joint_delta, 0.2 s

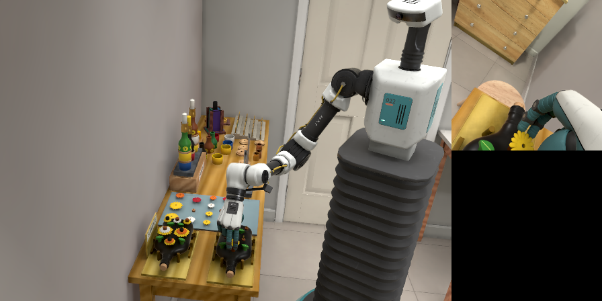R joints 9 24 95 37 -68 -20, 487 -331 93, 0 0 -100, 93 36 0, 32, tips 15 22 124, 24 69 125, 6 69 125, -10 43 56, -22 41 51. Torso joints 426. Base. Camera 1440 233 977, -75 -48 -45, -55 83 4

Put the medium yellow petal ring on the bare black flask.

R498500499500503498485t500509498i500498500m500494498r500499500l501499501 B500500500
